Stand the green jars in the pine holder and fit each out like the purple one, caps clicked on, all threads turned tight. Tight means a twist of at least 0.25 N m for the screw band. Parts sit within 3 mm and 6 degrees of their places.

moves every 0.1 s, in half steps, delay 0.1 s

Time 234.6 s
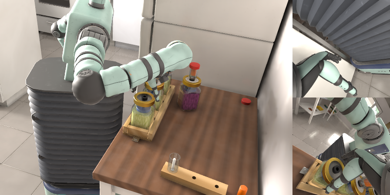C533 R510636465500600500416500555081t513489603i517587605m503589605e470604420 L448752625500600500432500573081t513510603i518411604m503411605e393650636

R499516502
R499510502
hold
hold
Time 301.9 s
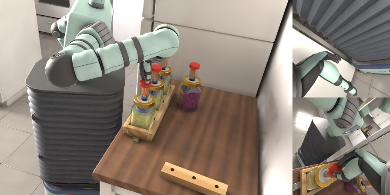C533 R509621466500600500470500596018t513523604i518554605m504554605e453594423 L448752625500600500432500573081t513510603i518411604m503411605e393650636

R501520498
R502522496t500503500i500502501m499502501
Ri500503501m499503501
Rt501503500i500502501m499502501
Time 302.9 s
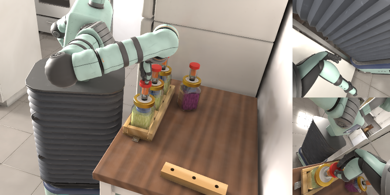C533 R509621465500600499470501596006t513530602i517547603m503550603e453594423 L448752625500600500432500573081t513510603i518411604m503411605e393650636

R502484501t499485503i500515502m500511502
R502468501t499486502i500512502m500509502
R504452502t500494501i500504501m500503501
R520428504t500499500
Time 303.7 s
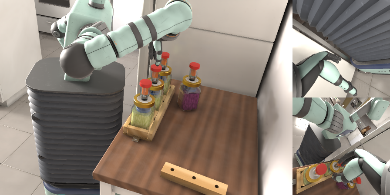C533 R517599466500600500470500596033t513516605i517562606m503562606e465585423 L448752625500600500432500573081t513510603i518411604m503411605e392650636

R540420504
R529440503
R518460503
R508478501
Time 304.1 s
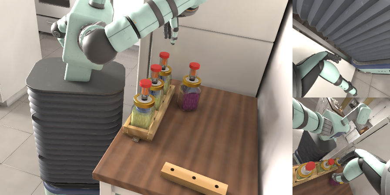C533 R525584466500600500470500596033t513517604i517562606m503562606e477576427 L448752625500600500432500573081t513510603i518411604m503411605e393650636

hold
hold
hold
Rt500495500i500505500m500505500
Rt500489500i500511500m500510500
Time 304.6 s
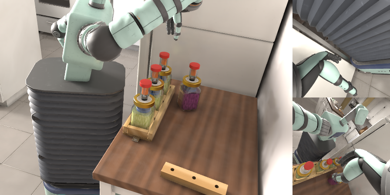C533 R527580466500600500470500596033t513517604i517562606m503562606e479575428 L448752625500600500432500573081t513510603i518411604m503411605e393650636

Rt500484500i500516500m500515499
Rt500482500i500518500m500518499
Rt500482499i500517499m500519500
Rt500487498i500512498m500513500
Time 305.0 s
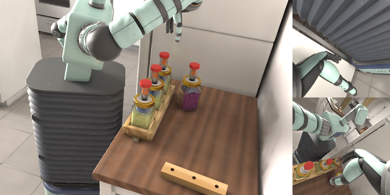C533 R527580466500600500470500596056t513505605i517574606m503574606e479575428 L448752625500600500432500573081t513510603i518411604m503411605e393650636

hold
hold
Rt500499500
hold
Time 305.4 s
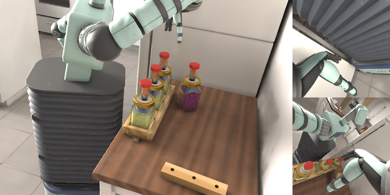C533 R527580466500600500470500596081t513490603i517589604m503589605e479575428 L448752625500600500432500573081t513510603i518411604m503411605e393650636

hold
hold
hold
hold
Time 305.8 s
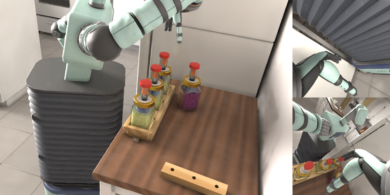C533 R527580466500600500470500596081t512489603i517589604m503589605e479575428 L448752625500600500432500573081t513510603i518411604m503411605e393650636

hold
hold
hold
hold
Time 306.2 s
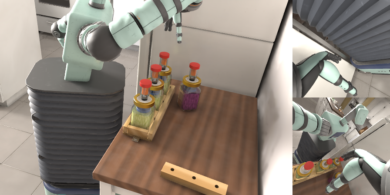C533 R527580466500600500470500596081t512489603i517589604m503589605e479575428 L448752625500600500432500573081t513510603i518411604m503411605e393650636

done
